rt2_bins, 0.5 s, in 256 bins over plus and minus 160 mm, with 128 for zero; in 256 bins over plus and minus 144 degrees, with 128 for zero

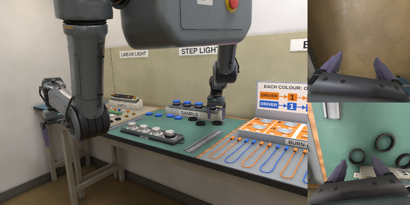R 411 -667 44, 0 0 -100, 91 43 1, 73. L 500 199 132, 0 0 -100, 0 100 0, 94. Base. Camera -436 466 450, 77 -61 -21, -63 -77 -6

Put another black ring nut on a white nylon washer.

0 124 129 112 128 128 128 56 128 128 128 128 128 128 0 128 128 128
